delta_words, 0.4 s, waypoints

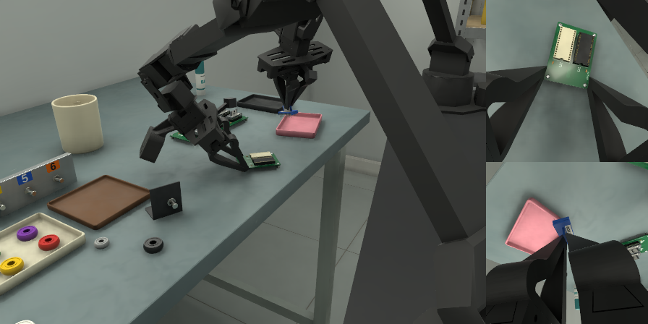R 80 236 762, -14 96 26, -79 5 -62, 1. L -13 301 644, 58 80 12, 19 1 -98, 49. Camera 1173, -1 43 90, 100 2 0

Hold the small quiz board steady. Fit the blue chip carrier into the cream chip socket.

R left 22 up 6 near 44 tipnear 3 ccw 29 tipleft 4 close 1 L right 0 tipaway 0 close 10
